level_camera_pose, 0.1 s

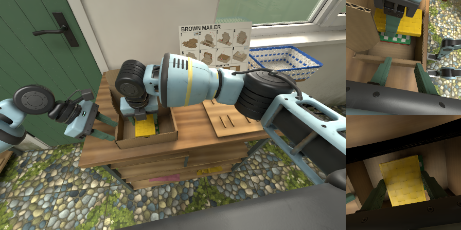R -108 409 311, -3 99 13, 98 1 18, 69. L -212 398 258, 59 81 8, 10 2 -99, 47. Base. Head -10 51. Camera 472, 0 77 64, 100 0 0
R473602328497599513598501518069 L447599314559581508510502401047 B500500500 E500500

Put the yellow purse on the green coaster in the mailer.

R473609328496599514598502518064 L447602314558582506510500401048 E500499
